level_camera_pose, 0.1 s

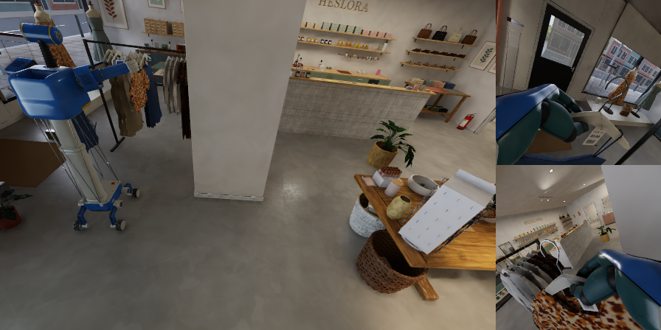R -1080 638 2291, -7 42 90, 100 0 8, 7, tips 16 43 121, 18 65 125, 4 65 124. L -1863 725 2228, -7 42 90, 100 0 8, 0, tips 16 -37 123, 21 -54 125, 4 -49 123. Base. Camera 2126, 7 61 79, 99 -11 0
R230659823493542590600500508007t500500500i500500500m500500500 L034681807493542590600500508000t500500500i500500500m500500500 B500500500

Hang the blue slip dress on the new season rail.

R230659823493542590600500508000t505523488i502478491m500494498 Lt503475489i498524487m501506496 B510501499
